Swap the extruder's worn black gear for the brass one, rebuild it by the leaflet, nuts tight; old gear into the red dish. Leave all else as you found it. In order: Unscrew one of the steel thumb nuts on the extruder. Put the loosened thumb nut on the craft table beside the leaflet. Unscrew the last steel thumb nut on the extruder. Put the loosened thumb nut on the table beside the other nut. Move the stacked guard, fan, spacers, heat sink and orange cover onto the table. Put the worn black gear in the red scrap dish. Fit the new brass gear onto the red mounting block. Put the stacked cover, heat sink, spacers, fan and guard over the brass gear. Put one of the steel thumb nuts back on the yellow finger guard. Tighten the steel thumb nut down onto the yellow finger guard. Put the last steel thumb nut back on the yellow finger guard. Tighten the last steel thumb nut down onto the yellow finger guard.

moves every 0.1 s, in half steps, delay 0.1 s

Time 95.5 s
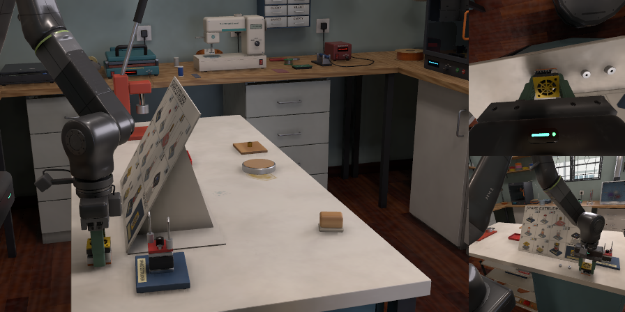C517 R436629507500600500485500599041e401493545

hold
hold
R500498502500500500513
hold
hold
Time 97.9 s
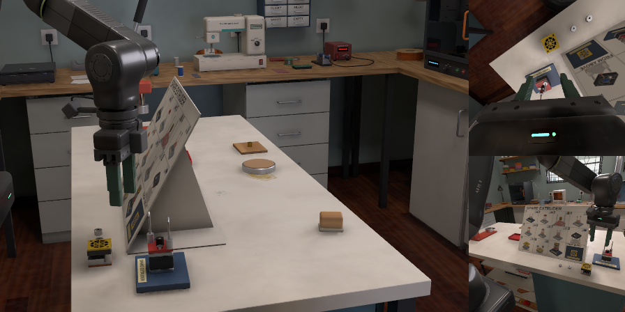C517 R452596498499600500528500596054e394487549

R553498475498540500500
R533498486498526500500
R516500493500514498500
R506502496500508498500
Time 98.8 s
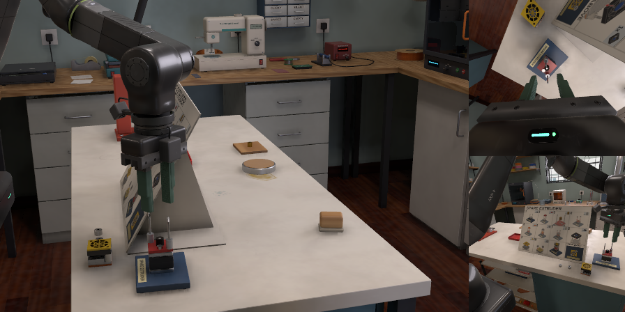C517 R465597492500600500560500580040e403495545

R498554502
R498556502
R498546502
R498532502
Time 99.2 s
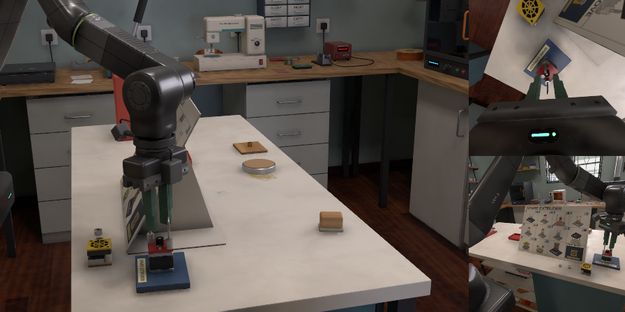C517 R465608492500600500559500581023e406499543

R498518502
R498508502
R498502502
R498500502
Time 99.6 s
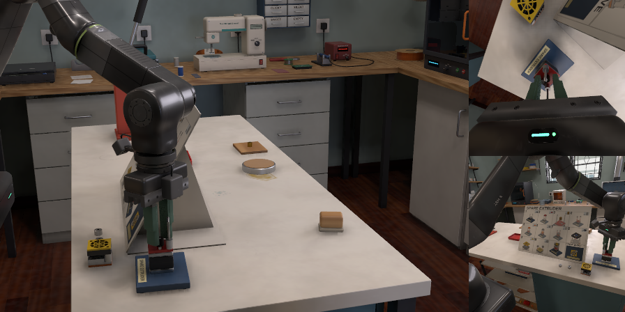C517 R465613492500600500559500581023e408501542

R498498502500500500477
hold
hold
hold
hold
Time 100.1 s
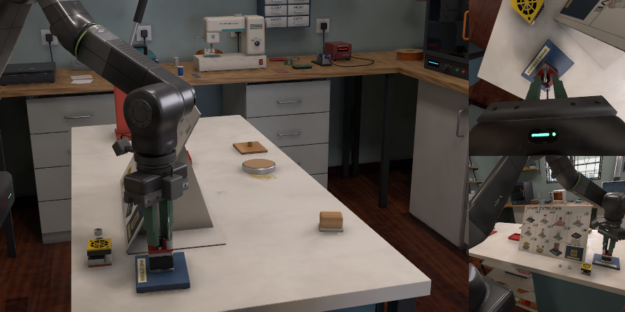C517 R465613492500600500559500581015e408501542

hold
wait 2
R498474502
R498446502
R498416502
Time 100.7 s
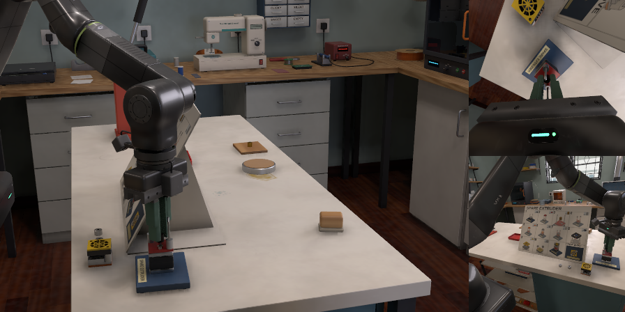C517 R465609492499600500559500581013e408500542

R496404506
R486418535500498500500
R477444567500496500500
R468466591500496500500
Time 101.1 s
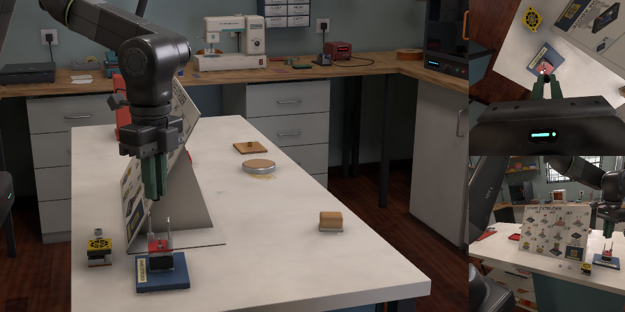C517 R464592497500600500558500581013e401492547

R463480600500496500500
R461486604500494500500
R461486604500494500500
R461484604502494500500
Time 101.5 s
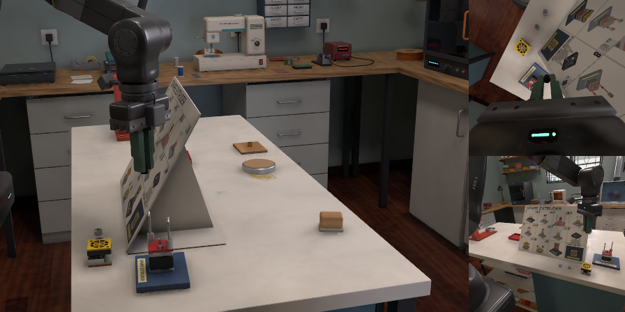C517 R456588519500600500555500583013e391482560

R461484604502494500500
R463486604500494500500
R463486604500494500500
R461486602502494502500
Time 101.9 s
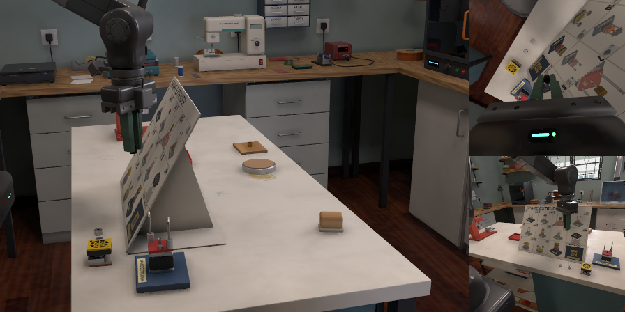C517 R448585541500600499551500586013e380474571

R463486602502494500500
R463486604502494500500
R463484604502494500500
R463484602502494500500
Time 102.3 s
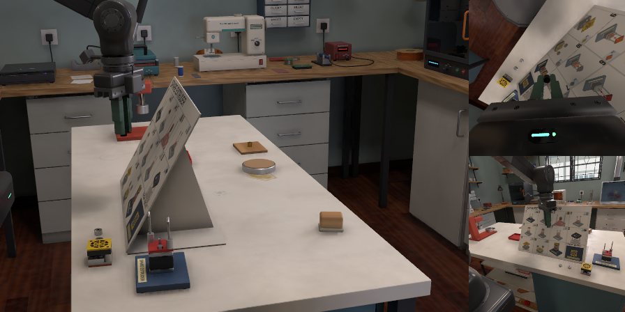C517 R440582564500600500547500588013e368470580

R465486604502494500500
R469490607500494500500
R475492607500494502500
R487494607502494500500
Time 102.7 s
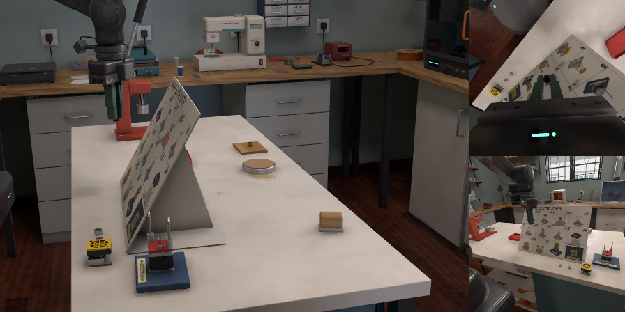C517 R433580587500600499543501590013e358467585

R499500610502494500500
R511506609502494500500
R523510607502492500500
R535514604502492500500
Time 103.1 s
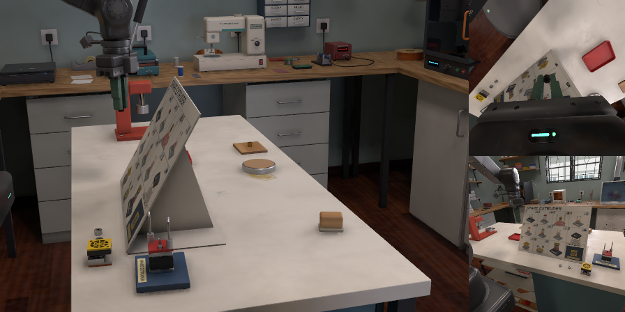C517 R433580611500600499539501592013e359468591

R543518600502494500500
R554522595502494500500
R560524589502494500500
R564526587502494500500
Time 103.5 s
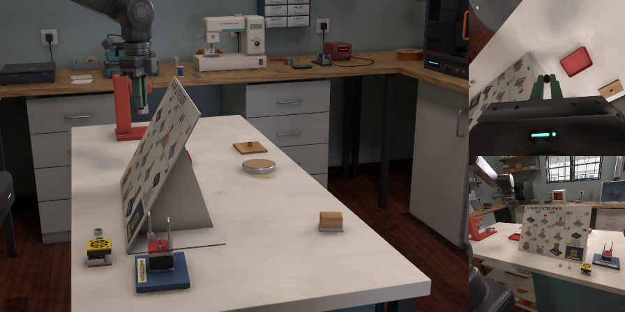C517 R443584632500600499534501594013e370473602

R564530585502494500500
R558542575500494498500
R547554560500494498500
R528554535
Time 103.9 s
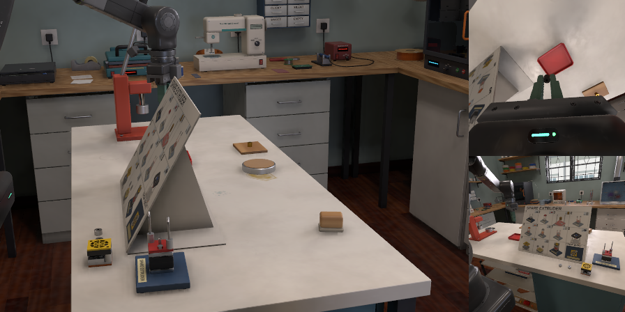C517 R456593650500600499530501595013e384482616

R513544513
R504528502
R500516498
hold
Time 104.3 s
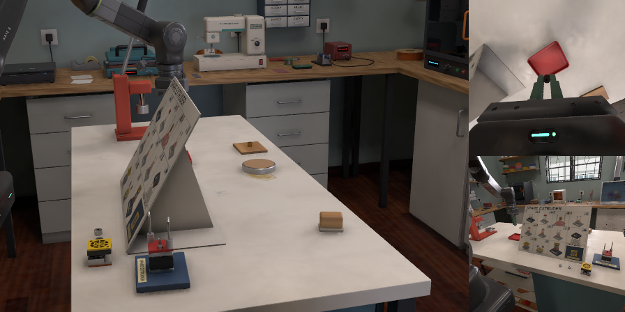C517 R459601654500600500529501596013e391488621

R498500498
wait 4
R500498496
R500498494
hold
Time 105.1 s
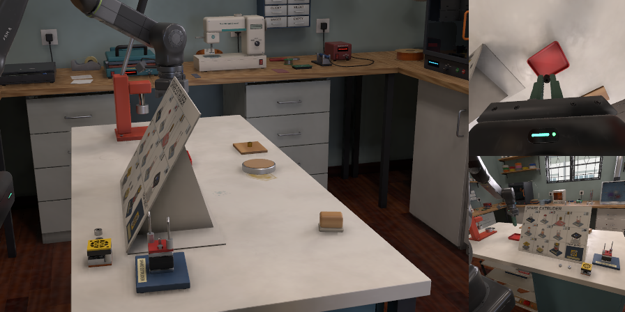C517 R459602653500600500529500596013e391489622

R498498496
hold
hold
R498516502
R496536504502498500500
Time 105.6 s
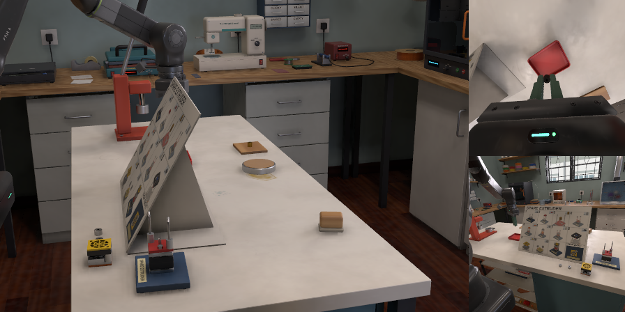C517 R459602653500600500529500596013e391489621

R496560506
R496576508
R496576506
R496564502
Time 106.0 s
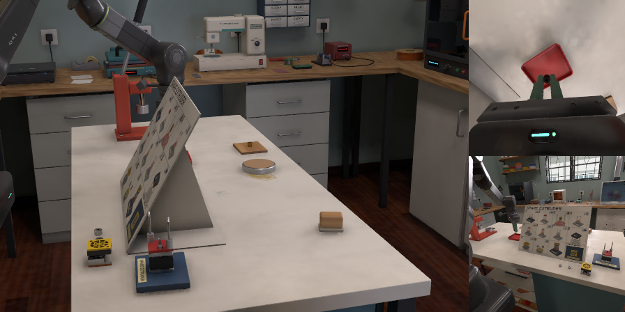C517 R458617655499600500528500596013e396494626

R498544500
R498528498
R498516498
R498508498
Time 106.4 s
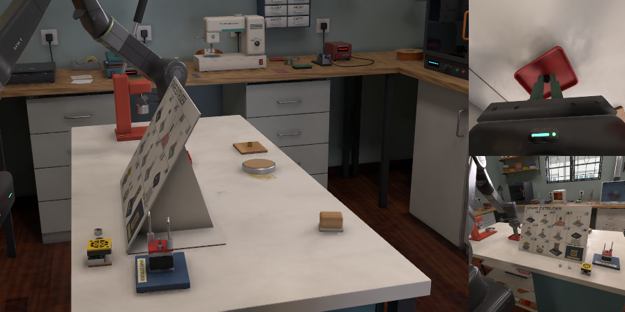C517 R458626655500600500528500596013e400500629

R498502498
hold
hold
R498498498500500500512
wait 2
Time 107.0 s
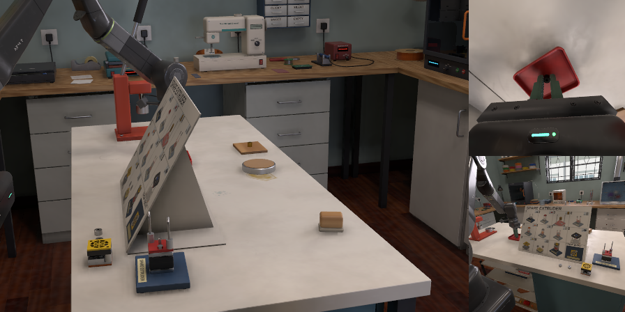C517 R458627655500600500528500596013e400500630

hold
hold
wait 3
R500474498
R500448500
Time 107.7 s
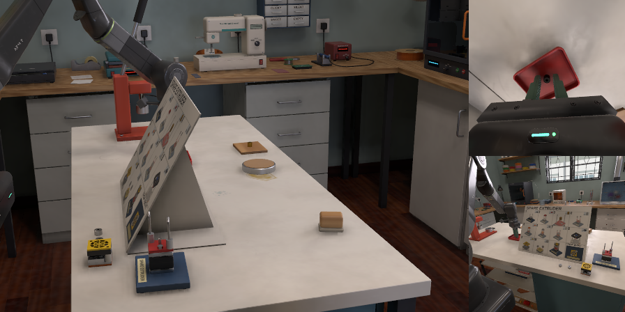C517 R458627655500600500528500596025e400500630

R506420502498500494500
R516410507496496490519
R545432522496488490500
R578464540498480490500
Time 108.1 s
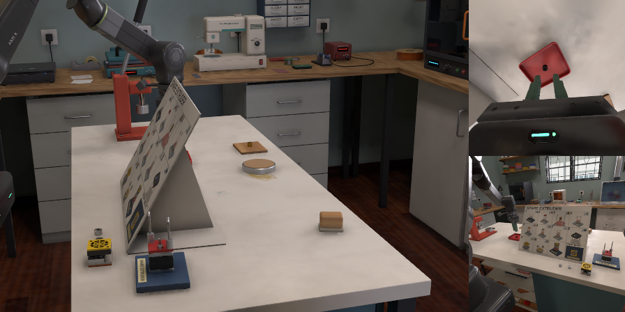C517 R460611656504600499527500596025e394493626

R596488551498476490500
R596496553499476488500
R594498553499476486500
R594498553501474488500
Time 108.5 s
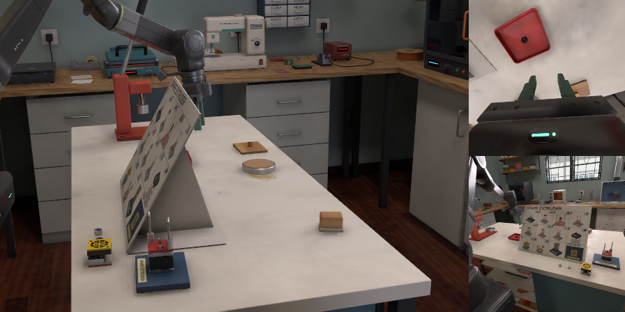C517 R479607666511599499511500599044e401502631

R595498555501474488500
R596500553501476488500
R586514550503476488500
R574528544502476490500
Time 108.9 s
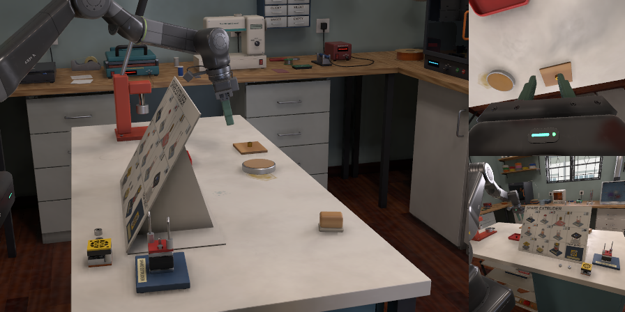C517 R500607679520598501492500600044e411518638

R547536526502482494500
R520538509502490498500
R504526500
R500514500
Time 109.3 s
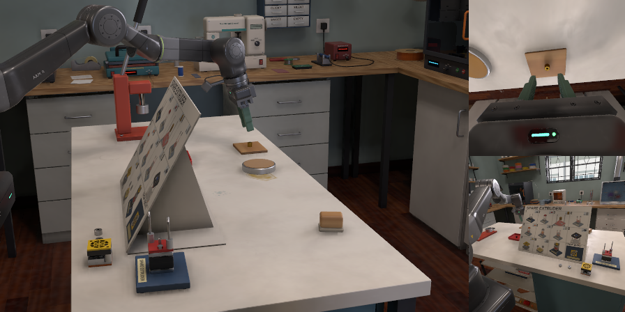C517 R511614685523597505478500598044e418534641

R498504500500500498500
R498500498
hold
hold
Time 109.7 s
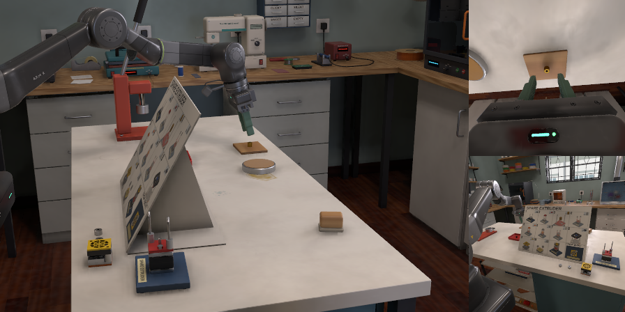C517 R511617685524597505478500598044e418535642

R500514498500500500481
R502530500
R504536500
R502530498
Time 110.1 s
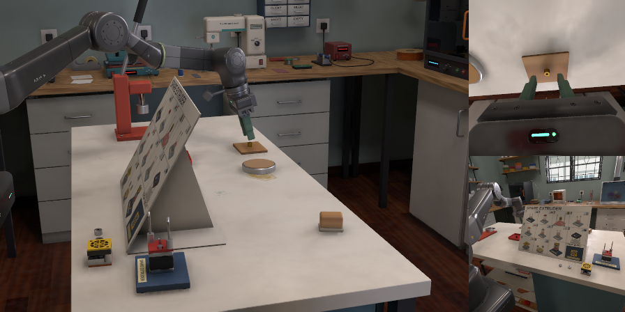C517 R512621686523597505478500598031e419537642

R498518496
R496510498
R498504498
hold
